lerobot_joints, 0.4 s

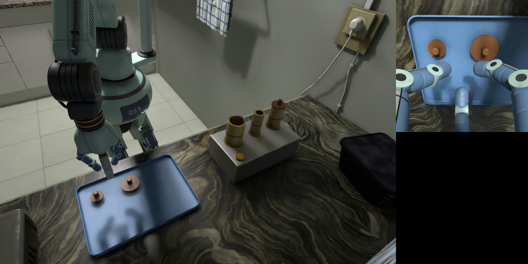R joints 39 27 101 6 47 -84, 376 -313 967, -1 1 -100, 76 65 0, 32, tips 0 -24 146, 21 12 146, -21 12 147. Torso joints 290. Camera 806 -469 1453, -47 58 -67, 75 66 3
{"j1.pos": 39.2, "j2.pos": 27.2, "j3.pos": 101.4, "j4.pos": 6.1, "j5.pos": 46.9, "j6.pos": -84.1, "grip.pos": 22, "thumb_x.pos": 0.0, "thumb_y.pos": -23.5, "thumb_z.pos": 146.5, "index_x.pos": 20.8, "index_y.pos": 12.0, "index_z.pos": 146.5, "middle_x.pos": -21.1, "middle_y.pos": 11.9, "middle_z.pos": 146.6, "t1.pos": 289.6}

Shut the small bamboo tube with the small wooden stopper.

{"j1.pos": 43.8, "j2.pos": 32.8, "j3.pos": 99.8, "j4.pos": 6.5, "j5.pos": 42.9, "j6.pos": -89.3, "grip.pos": 23, "thumb_x.pos": 0.0, "thumb_y.pos": -23.9, "thumb_z.pos": 146.1, "index_x.pos": 21.2, "index_y.pos": 12.5, "index_z.pos": 146.0, "middle_x.pos": -21.0, "middle_y.pos": 11.9, "middle_z.pos": 146.6, "t1.pos": 289.6}
